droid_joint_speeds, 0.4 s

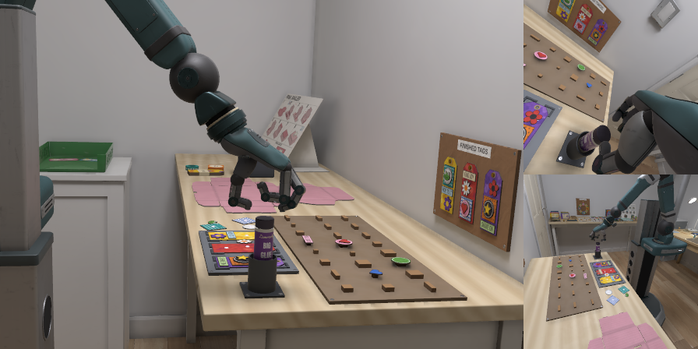R joints 107 11 128 3 0, -68 -459 124, -1 0 -100, -29 -96 1, 26, tips 16 19 106, 16 75 108, 6 43 74. Torso joints 595. Base. Camera -961 -303 343, 97 -16 -17, -16 -99 4

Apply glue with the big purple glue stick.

[0.00, 0.14, 0.03, -0.17, 0.00, 0.73, 0.000, 0.000, 0.000, 0.000, 0.000, 0.000, 0.000, 0.000, 0.000, 0.000, 0.000, 0.000, 0.000]
